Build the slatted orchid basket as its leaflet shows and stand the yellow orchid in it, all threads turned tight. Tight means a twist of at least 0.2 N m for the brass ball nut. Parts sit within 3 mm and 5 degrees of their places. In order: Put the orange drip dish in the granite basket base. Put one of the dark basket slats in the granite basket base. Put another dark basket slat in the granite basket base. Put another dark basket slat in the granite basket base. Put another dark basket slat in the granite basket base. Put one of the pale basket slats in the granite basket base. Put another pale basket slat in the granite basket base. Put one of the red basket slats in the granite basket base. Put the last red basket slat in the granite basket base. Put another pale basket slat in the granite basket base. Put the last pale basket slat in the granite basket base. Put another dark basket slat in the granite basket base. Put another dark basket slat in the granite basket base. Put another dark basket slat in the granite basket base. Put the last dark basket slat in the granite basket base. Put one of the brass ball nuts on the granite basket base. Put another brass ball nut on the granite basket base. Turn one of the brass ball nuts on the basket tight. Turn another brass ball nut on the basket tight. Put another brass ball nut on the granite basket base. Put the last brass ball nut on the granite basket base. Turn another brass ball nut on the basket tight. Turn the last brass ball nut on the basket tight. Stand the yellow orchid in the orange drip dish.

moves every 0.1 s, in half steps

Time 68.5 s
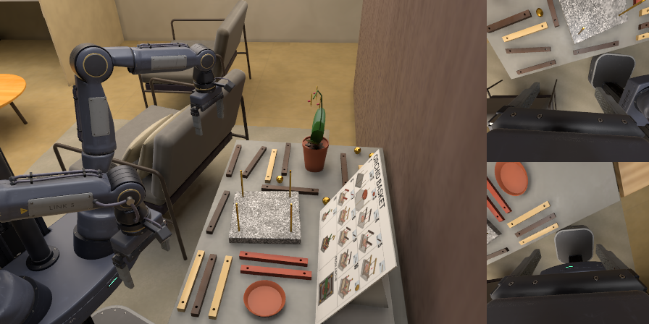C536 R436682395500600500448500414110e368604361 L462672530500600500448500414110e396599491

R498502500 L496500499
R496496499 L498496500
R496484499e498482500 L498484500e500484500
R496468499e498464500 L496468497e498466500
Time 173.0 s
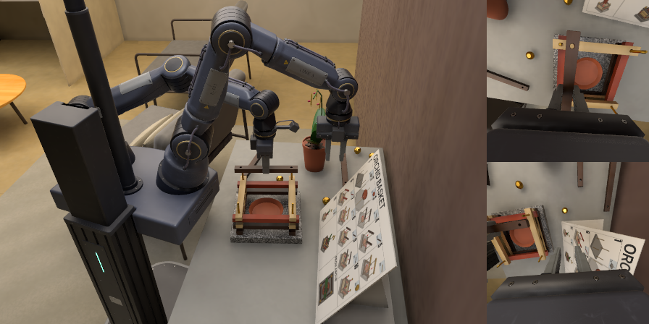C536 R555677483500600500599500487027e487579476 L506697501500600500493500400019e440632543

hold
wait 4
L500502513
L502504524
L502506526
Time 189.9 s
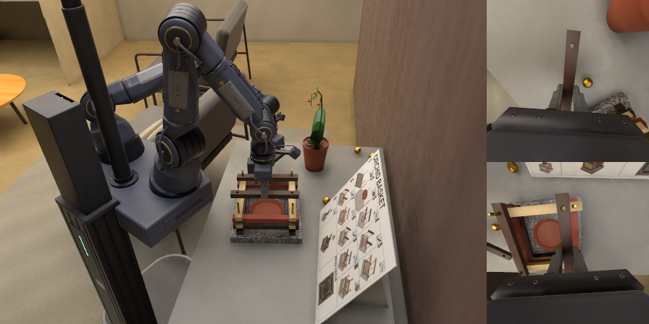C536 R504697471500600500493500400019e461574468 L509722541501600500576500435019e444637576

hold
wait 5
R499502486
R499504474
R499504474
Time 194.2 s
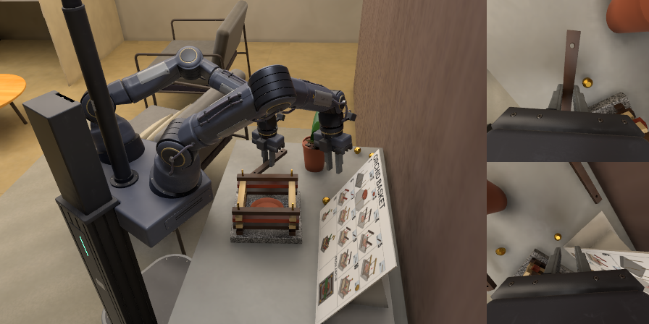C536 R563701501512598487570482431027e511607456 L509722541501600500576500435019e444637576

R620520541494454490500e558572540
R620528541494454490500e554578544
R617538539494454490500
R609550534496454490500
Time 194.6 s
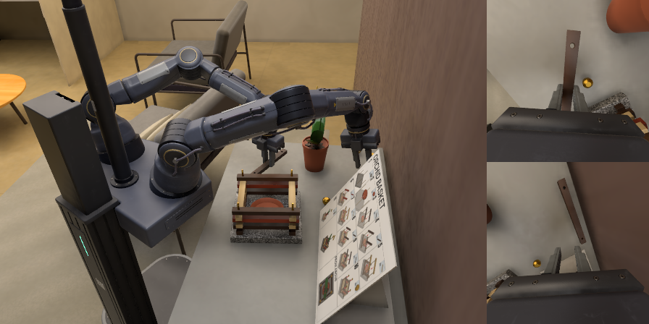C536 R589707511521597489587476458027e523624465 L509722541501600500576500435019e444637576

R585560527498458490500
R561568518498464490500
R534554509500478492500
R514538503500490496500
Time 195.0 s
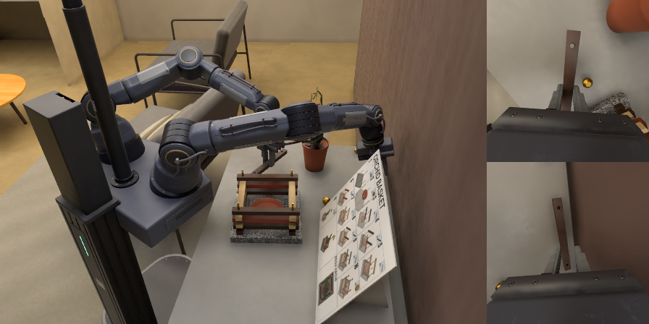C536 R603720515528596493594471480027e528638472 L509722541501600500576500435019e444637576

R502518498
hold
hold
hold
hold
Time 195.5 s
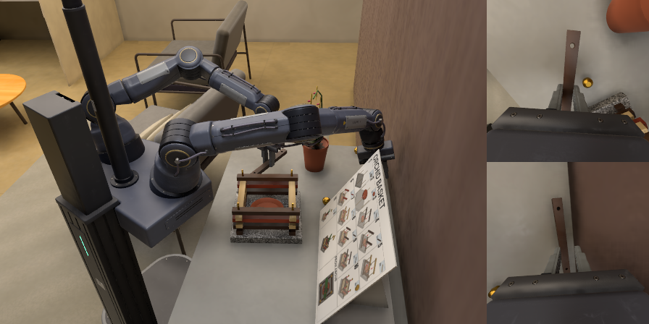C536 R603722515529596494594470481027e529640473 L509722541501600500576500435019e444637576

hold
R498498498
hold
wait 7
R496508500
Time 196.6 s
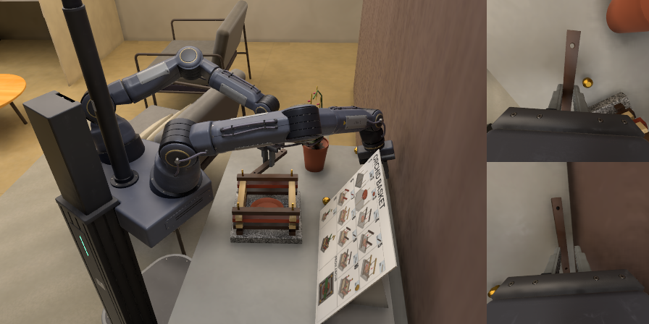C536 R603722515529595494594470481027e529639472 L509722541501600500576500435019e444637576

R496518500500498500500
R498530500
R498534500500498500500e502526498
R498536502
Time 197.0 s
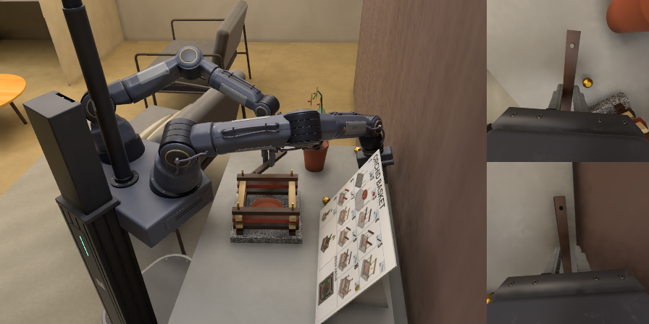C536 R603729515529596494594471483027e529643473 L509722541501600500576500435019e444637576

R498534500
R498530502
R498522500500498500473
R496514500
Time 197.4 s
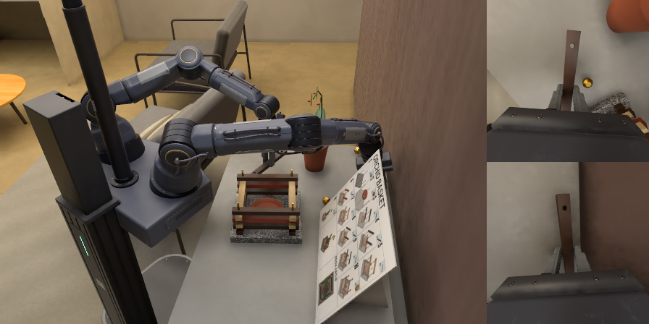C536 R603734515528596495594471484027e530647474 L509722541501600500576500435019e444637576

R496508498
hold
R498502500
hold
hold
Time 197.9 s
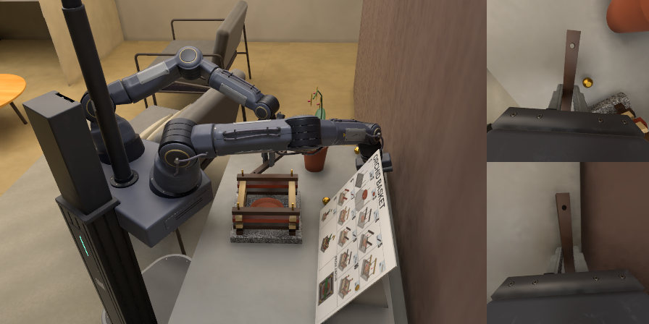C536 R603735515528596495594471484021e530648474 L509722541501600500576500435019e444637576

hold
hold
R494496500
R486490501500502498500
R470492505
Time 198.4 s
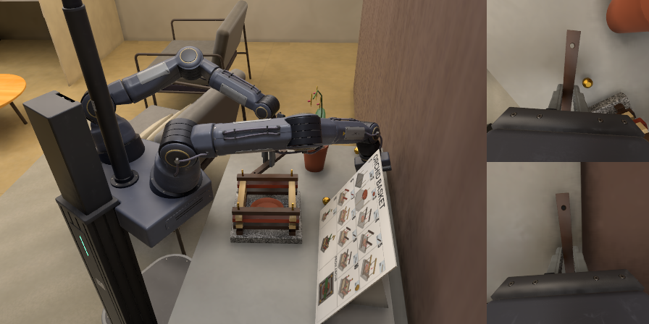C536 R602734516529596495594470483019e530646473 L509722541500600500576500435019e444637576

R460496506500502498500
R464504505500502500500
R480512503500502500513
R490512502
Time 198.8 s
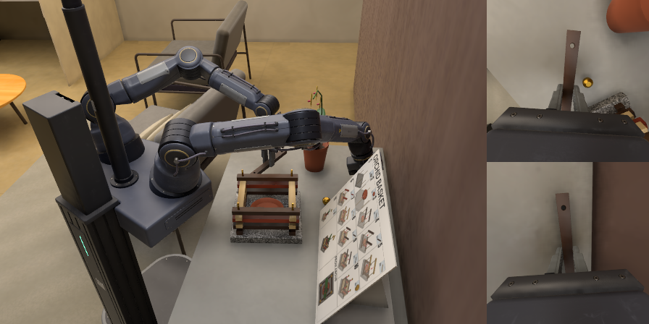C536 R596734516530595494593469482019e529642471 L509722541501600500576500435019e444637576

hold
hold
hold
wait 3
R496502500
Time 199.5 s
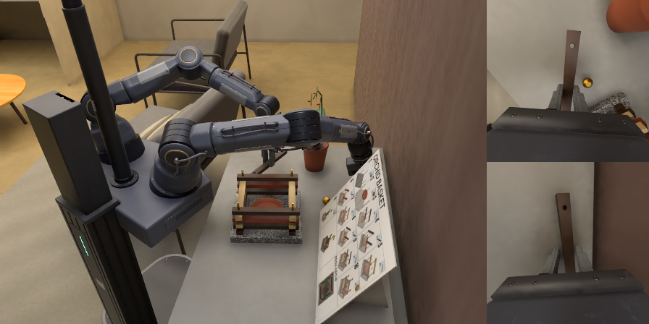C536 R596735517530595494593470482032e529642471 L509722541501600500576500435019e444637576

R496490500
R496476500500500502500
R496466500502500508500
R498464500503500516500
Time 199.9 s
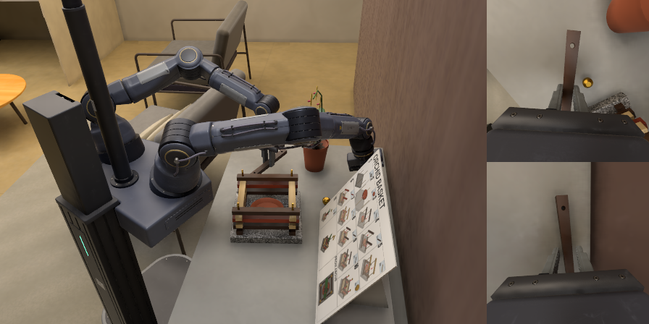C536 R596730517526597495595474481032e529640471 L509722541501600500576500435019e444637576

R500458500505500528500e504520508
R498456500506500538500
R496470500507500532500
R496482502505500520500
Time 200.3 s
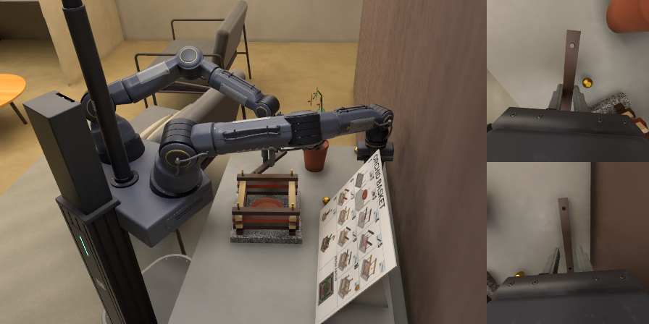C536 R596722517503600499598497481032e530645475 L509722541501600500576500435019e444637576

R496492500502500510500
hold
hold
hold
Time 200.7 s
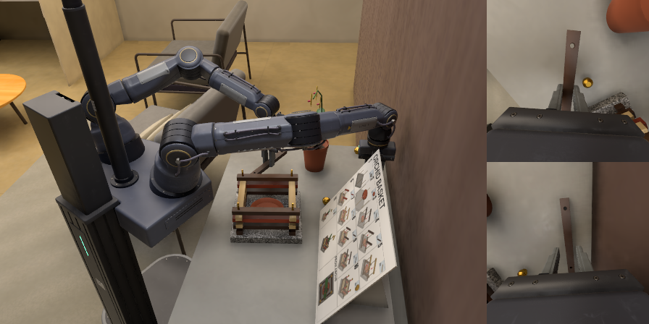C536 R596721517500600500598500481032e530647477 L509722541501600500576500435019e444637576

R496514498
R498528498
R498550498
R498562500
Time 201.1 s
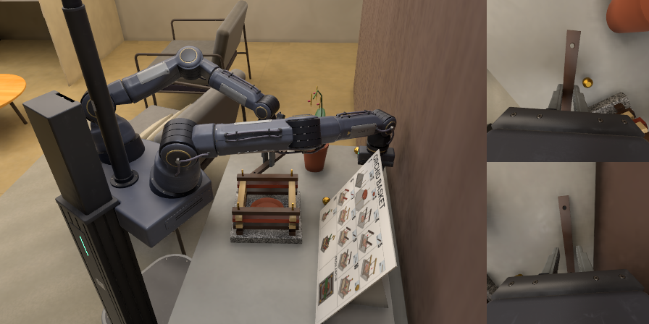C536 R596729517500600500598500481032e530650478 L509722541501600500576500435019e444637576

R498554500502498498500
R498536500502498498468
R496518498500500500500
R496508500
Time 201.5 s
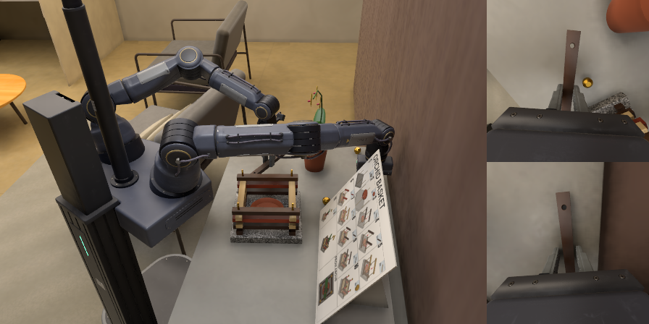C536 R596736517500600500598500481024e530655479 L509722541501600500576500435019e444637576

hold
hold
hold
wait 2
R498488500 L488492504500504500500
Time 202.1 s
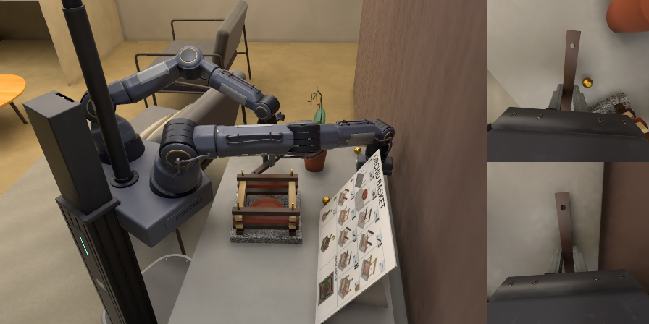C536 R596736517500600500598500481019e530655479 L509722541500600500576500435019e444637576

R496470500 L476482507500512500500
R492440500 L459466514500526500500
R486416501 L441452522500540500500
R474396507e491436474 L427438527500552500500
